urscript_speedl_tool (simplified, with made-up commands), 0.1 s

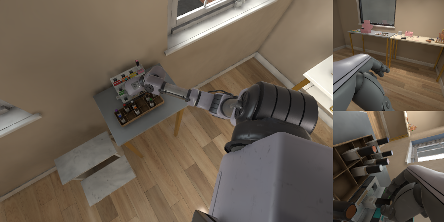R -194 770 459, -36 80 48, -82 -2 -58, 9, tips 15 35 124, 21 59 126, 5 58 125, -12 43 56, -28 40 51. L -477 621 -320, -62 77 13, 32 9 94, 96, tips 15 12 123, 26 -105 124, 5 -106 125, -16 -106 122, -40 -102 103. Base. Camera 1654, 0 92 39, 100 0 0

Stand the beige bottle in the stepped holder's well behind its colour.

right: speedl(in_tool([0.011, 0.001, 0.009, 0.00, 0.00, 0.00]), a=5)
right: rq_move(255)
right: set_thumb([0.000, 0.000, 0.000])
right: set_index([0.000, 0.000, 0.000])
right: set_middle([0.000, 0.000, 0.000])
right: set_ring([0.000, 0.000, 0.000])
right: set_little([0.000, 0.000, 0.000])
left: speedl(in_tool([0.000, 0.000, 0.000, 0.00, 0.00, 0.00]), a=5)
left: rq_move(0)
left: set_thumb([0.000, 0.000, 0.000])
left: set_index([0.000, 0.000, 0.000])
left: set_middle([0.000, 0.000, 0.000])
left: set_ring([0.000, 0.000, 0.000])
left: set_little([0.000, 0.000, 0.000])
set_base([0.000, 0.000, 0.00])
